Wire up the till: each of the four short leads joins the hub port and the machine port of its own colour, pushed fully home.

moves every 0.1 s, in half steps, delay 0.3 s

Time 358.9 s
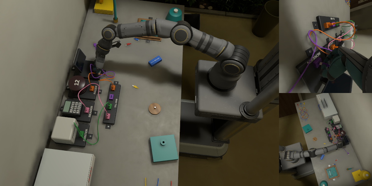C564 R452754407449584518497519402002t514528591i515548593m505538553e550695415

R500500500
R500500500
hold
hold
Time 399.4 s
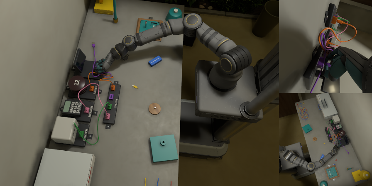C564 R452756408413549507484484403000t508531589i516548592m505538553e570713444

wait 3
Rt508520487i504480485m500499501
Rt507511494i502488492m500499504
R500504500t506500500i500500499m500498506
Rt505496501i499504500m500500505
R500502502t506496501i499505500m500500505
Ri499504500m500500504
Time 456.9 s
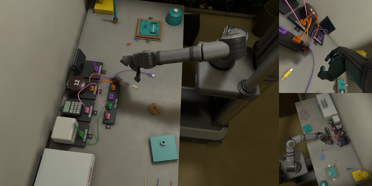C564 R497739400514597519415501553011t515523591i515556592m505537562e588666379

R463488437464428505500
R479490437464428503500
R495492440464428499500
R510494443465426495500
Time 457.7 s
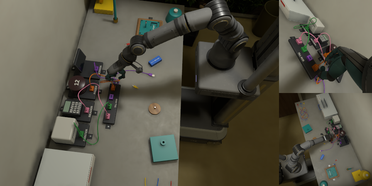C564 R482737380505599489403502474011t515523591i515556592m505537562e574658408

R575518486470426478500
R584522499474426476500
R594526517476428474500
R603528534480430472500
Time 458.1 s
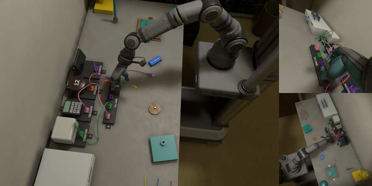C564 R489738374519596478421502439011t515523591i515556592m505537562e568661418

R613532553484430471500
R618534571486432469500
R615536581489430469500
R605540584493430466500
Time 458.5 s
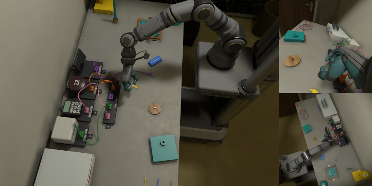C564 R503742375539589478449501414011t515523591i515556592m505537562e564666423

R584540574495434468500
R563542561498438470500
R540544543500452476500
R522546528503464482500
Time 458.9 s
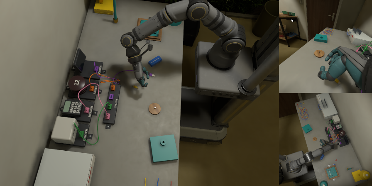C564 R521747386558581491484500401011t515523591i515556592m505537562e561670428

R511536515501478490500
R505522508502488494500
hold
hold
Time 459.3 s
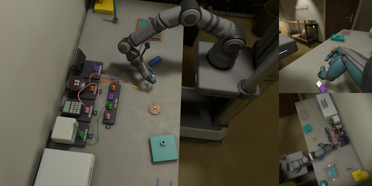C564 R529754395568572508512500401011t515523591i515556592m505537562e555678427

hold
hold
hold
hold
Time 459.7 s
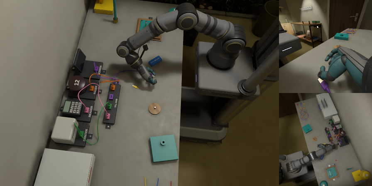C564 R529756396570571512517500401011t515523591i515556592m505537562e554682427

hold
R491460511500516500500
R476426524500534502500
R451412546500552500500
R435430561500562500500
R433484564498560500500
R444534553498554500500
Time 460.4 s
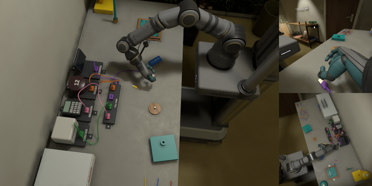C564 R527750397570571506508500400011t515523591i515556592m505537562e555679428

R463568535500538500500
R480574522500524500500
R491554511500512500500
R496530504500506500500
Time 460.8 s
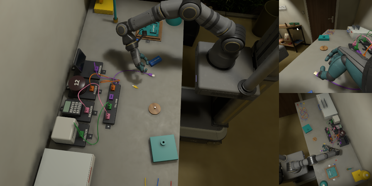C564 R519746404569571486480500402011t515523591i515556592m505537562e557677435

hold
hold
hold
hold
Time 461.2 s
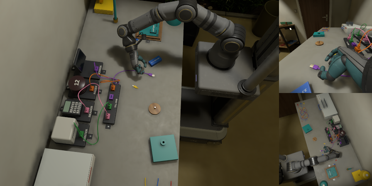C564 R516756407568571478470500405011t515523591i515556592m505537562e555682438

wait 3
R520508496e504488496
R537518491e509478493
R549530486
R547538486
R533536489
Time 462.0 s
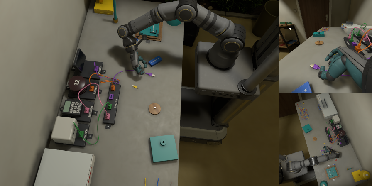C564 R517757406567571478469500405011t515523591i515556592m505537562e555682438

R520530494
R508524499
R502516500
R500510500
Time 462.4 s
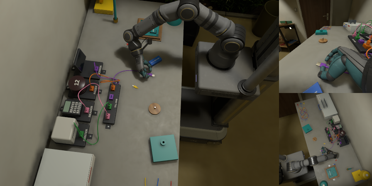C564 R523762404567571478469500405011t515523591i515556592m505537562e557680437

hold
hold
Ri499500500
R500504502500502500500m500500501
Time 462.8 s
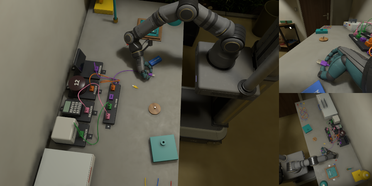C564 R524764404567571478469500405011t515523591i515556592m505537562e556681437

hold
Rt499501500
hold
hold
Rt499505500i500495501
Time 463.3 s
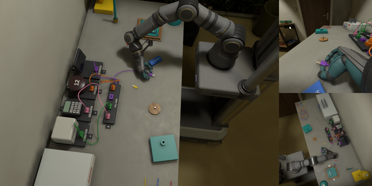C564 R524764404567571478469500405011t515523591i515556591m505537562e556681438

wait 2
Ri501495500
Rt500500498i501496498
Rt501508495i502490494m500500498
Rt501515491i503484490m500500497
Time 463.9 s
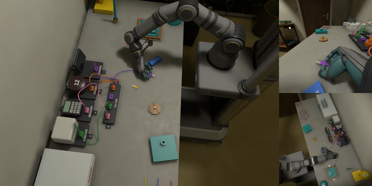C564 R524764404567571478469500405006t515526591i515553592m505537562e556681438

Rt501518491i503483490
Rm500500497
hold
Ri503483489m500500497
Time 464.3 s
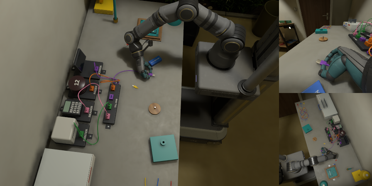C564 R524765404567571478468500405005t515526590i516551591m505537561e556681438

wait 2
R500478502t501518490m500500498
R500448500500498502500
R496404496503496510500t502516491i503484490m500500498
R489370493508494519500t501512494i502488493m500500498
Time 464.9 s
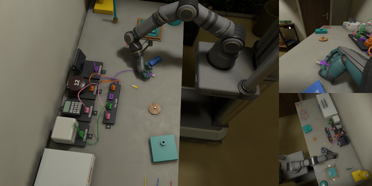C564 R524765404567571478468500405004t516527590i516551591m505537557e556681438

R481348487511492533500t500508496i501490495m500500498
R472340482513490543500t500510495i501489494m500501498
R464342471516486553500t501512494i500487493
R457350459519484561500t502515492i503486491
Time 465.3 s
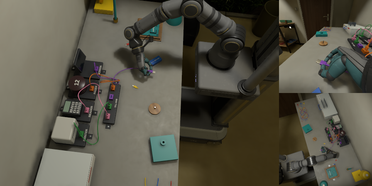C564 R523754404564574480470500405004t516527590i516550592m505537554e560673437

R449368444521480567500t502516491i503484490
R444388432524480570500t502518490i503483488
R438418421524480572500t502514492i502486491
R431446415524480572500t501511495i501489494
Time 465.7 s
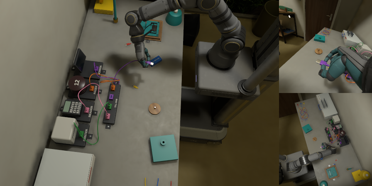C564 R518733401548587488475501403005t515527590i516550592m505538552e572658431

R425478412522480574500t501513493i502488492
R419508410522480574500t501515492i503486491
R411538413522482574500t501516491i502484490
R405566419520484575500t502518490i498483489
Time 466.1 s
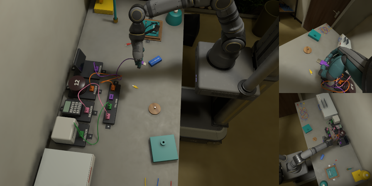C564 R507716390508600505485507401005t516527590i515550592m505538552e580652425

R402590432518486571500t503518490
R403604443515488567500i503483488
R412612459513490559500
R428614472510492551500
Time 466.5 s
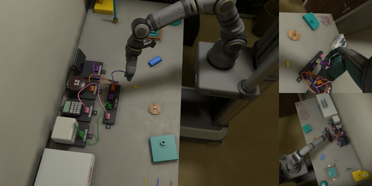C564 R492719376469594516491514401005t515527590i516550592m505538552e578653420

R451606486505494538500
R469592494
R484564501501498512500
Rt501516491i503485490
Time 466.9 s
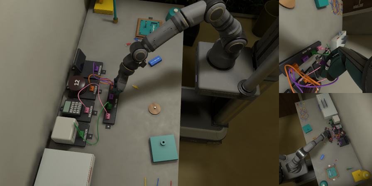C564 R477735368440577520492519402005t516527591i515550592m505538552e570660416

Rt501512494i503488493
R500506502t500508496i501492496
hold
hold
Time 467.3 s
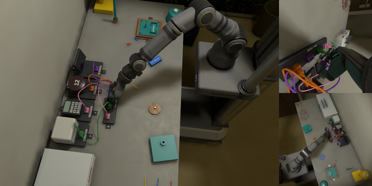C564 R473746367432571519492519402005t516527591i515550592m505538552e564666417

hold
hold
hold
R498506502502494504500
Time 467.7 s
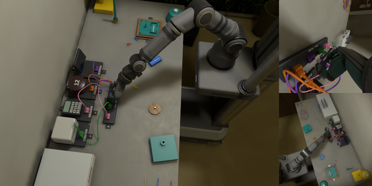C564 R473747367432570519492519402005t515526590i515550592m505538552e564666417

R498512502507488508500
R498518502509482511500
R498520502509480513500
hold
R498508502504492506500
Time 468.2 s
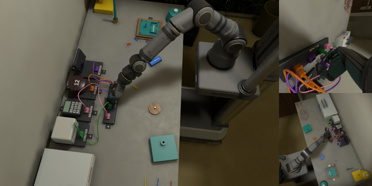C564 R473748367429568518495521402005t515526590i515550592m505538552e563667418

hold
hold
hold
hold
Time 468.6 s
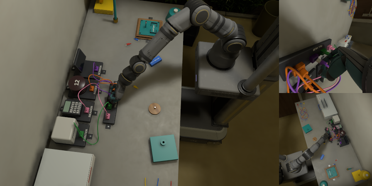C564 R472750367425564515501524403005t515526590i515550592m505538552e561669421

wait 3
R500502504498498500500
R500506504
hold
R502506500498500500500
R500504502
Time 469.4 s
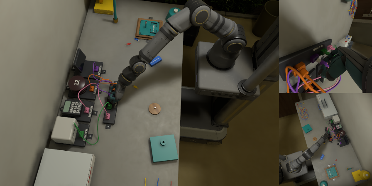C564 R472750368425564515501524403005t515526590i515550592m505538552e561669421

R498504502
R498502502500500502500
R498502502500500506500
R502502500499498510500t500510495i502490494
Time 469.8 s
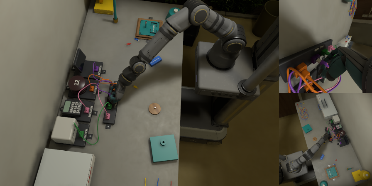C564 R472751368425564514501523403005t515526590i515550592m505538552e560670422

R504502500499498514500t501512494i503488493
R506502498497500514500t501514493i503487492
R506502498493500511500t501516492i503485490
R506504502483502507500t502517491i504484489
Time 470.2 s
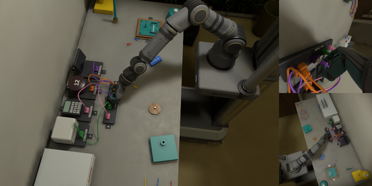C564 R472751368423562514501523403005t515526590i515550592m505538552e560670422

R506508506470502506500t502518490i504483488
R507508509460502507500e477574616
R507506511457502509500e482594628
R503502510467500509500
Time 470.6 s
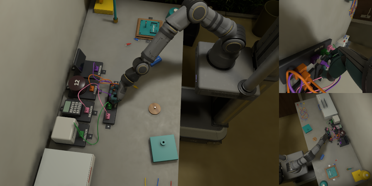C564 R473751367419558512499518402005t514526590i515550592m505538552e560671426

R501500508478500506500
hold
hold
hold
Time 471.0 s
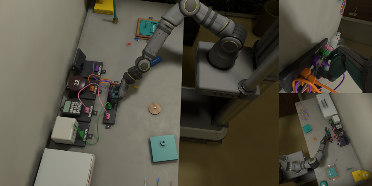C564 R474752368417556501498499400004t513527590i515550592m505538552e557682442

hold
hold
R500494502
R500488500502500500500
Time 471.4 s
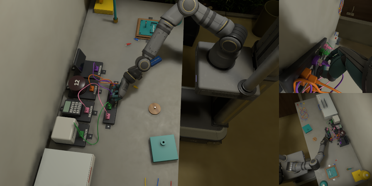C564 R474752368417555500498496400004t513527590i515549591m505538552e557685446

R498488500508502493500t504516492i503486491
R496494498515502487500t503511495i502490494
R494498498521504480500t503507497i501493497
R494500496522504476500
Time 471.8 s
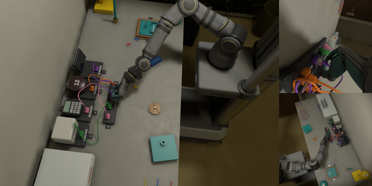C564 R474751369417555500498497400004t514527590i515549591m505538552e557685446

R492498497524506476500
R492496497522506478500t501510496i502491495
R494496498517504485500t501508497i502493496
hold
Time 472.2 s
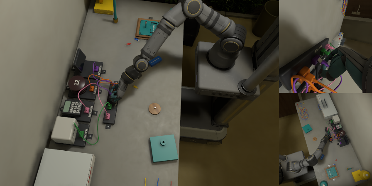C564 R473752368423563507497507400005t516527590i515549591m505538552e558677436

R498496500
hold
hold
hold
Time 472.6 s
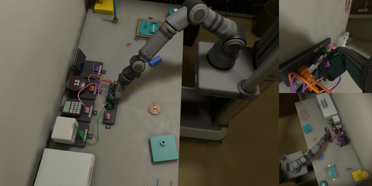C564 R472752368428568514496516401005t516527590i516550591m505538552e560671424

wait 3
R498500500507494517500
R498502498514490531500
R498502498514490531500
R498502500
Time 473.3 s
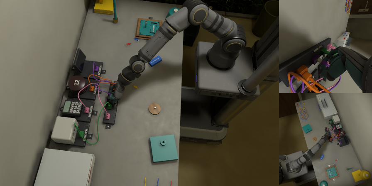C564 R472752368428568515496516401005t516527590i517550591m505538552e560671423

R498502500
hold
R498502500500498504500
R498502500500498506500
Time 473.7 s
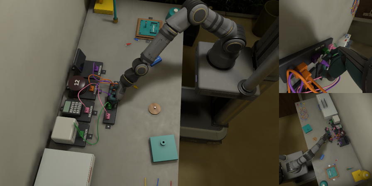C564 R471752368419557515497522403005t516527590i517550591m505538552e560671423

R500500500501500508500
R504500500499500510500
R504498498496502506500
R504500498492502503500
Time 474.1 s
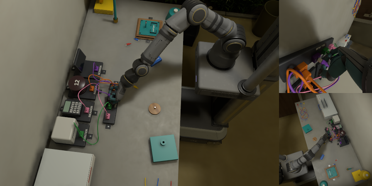C564 R471752367418555515498523403005t515527590i517549591m505538552e559671423

R504502502484504497500
R504502506472504496500
R505504510462502497500t502509496i500492495
R507502509458502497500t503511496i501490494
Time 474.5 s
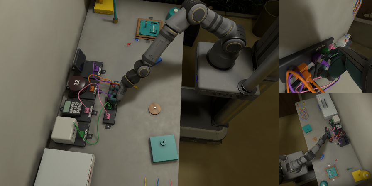C564 R471752367416552515496522402005t515527590i517549591m505538552e559672424

R503498510466502501500t504513494i502488493
Rt504515493i502487492
R500498502490500501500t504517491i503485490
Rt504518490i504484489
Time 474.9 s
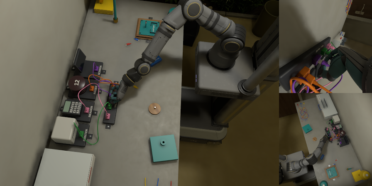C564 R472753368417555508495506400005t514527590i516549591m505538552e557678435

Rt503518490
Rt503516492i503486491
Rt503518490i503484489
Ri504484489
